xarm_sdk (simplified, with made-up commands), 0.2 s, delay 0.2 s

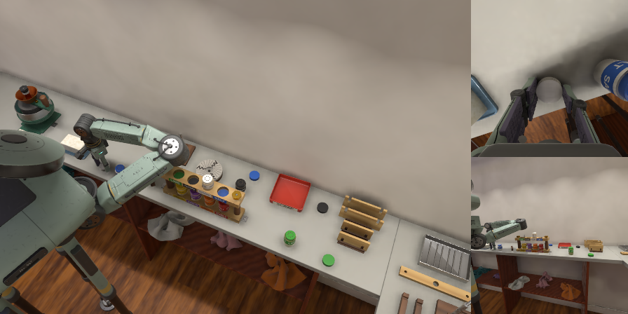R 432 220 21, 0 0 -100, -14 -99 0, 41. Base. Camera 13 -867 1405, 46 39 -80, 64 -77 -1
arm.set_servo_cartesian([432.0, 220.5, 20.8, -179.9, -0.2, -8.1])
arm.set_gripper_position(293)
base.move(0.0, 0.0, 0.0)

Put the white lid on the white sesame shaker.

arm.set_servo_cartesian([442.9, 209.8, 61.3, -179.9, -0.2, -8.1])
arm.set_gripper_position(253)
base.move(0.1, -0.2, 0.0)
